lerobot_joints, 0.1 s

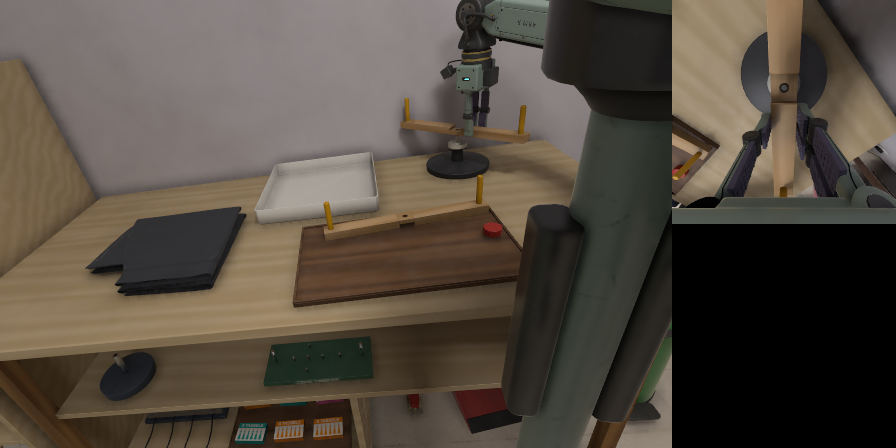R joints 26 106 -85 67 -78 101 -10, 833 96 116, 0 0 -100, 80 -60 0, 29. Torso joints 550. Base. Camera -95 243 417, 84 21 -51, 16 -98 -15
{"j1.pos": 26.0, "j2.pos": 105.5, "j3.pos": -84.8, "j4.pos": 67.4, "j5.pos": -77.6, "j6.pos": 100.6, "j7.pos": -10.0, "grip.pos": 24, "t1.pos": 549.6, "forward.pos": 0.0, "left.pos": 0.0, "turn_left.pos": 0.0}

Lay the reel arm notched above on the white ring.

{"j1.pos": 26.3, "j2.pos": 104.8, "j3.pos": -85.1, "j4.pos": 68.3, "j5.pos": -78.0, "j6.pos": 99.7, "j7.pos": -9.7, "grip.pos": 1, "t1.pos": 549.7, "forward.pos": -0.1, "left.pos": 0.0, "turn_left.pos": 0.0}
